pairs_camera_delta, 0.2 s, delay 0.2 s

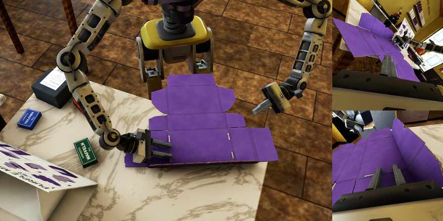R 6 141 1112, 91 22 36, 5 79 -61, 30. L 339 1 1188, -82 51 -27, -52 -85 -2, 0. Base. Camera 987, 2 -61 -80

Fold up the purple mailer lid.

R: position x=+1 y=+6 z=+13 rotation rx=+0.4 ry=-1.3 rz=+1.0 | L: position x=-14 y=-46 z=+93 rotation rx=-22.9 ry=+16.3 rz=+16.3 grip=+1 | base forward=+0 left=+0 turn_left=+0.0
